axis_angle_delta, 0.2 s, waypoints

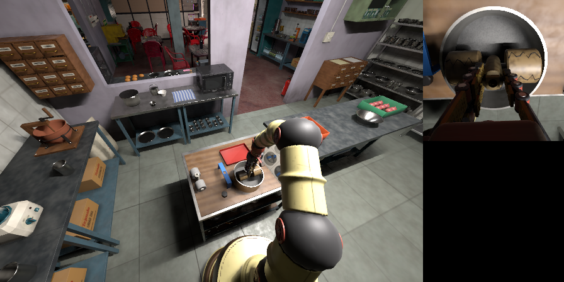R 601 -100 165, -1 0 -100, 31 -95 0, 32. Base. Camera 65 187 1026, 69 -2 -73, -3 -100 0

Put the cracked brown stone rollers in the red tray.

position: 0.0 0.0 5.7; rotation: -0.26 -0.96 -0.04 0.1; gripper: 0.1
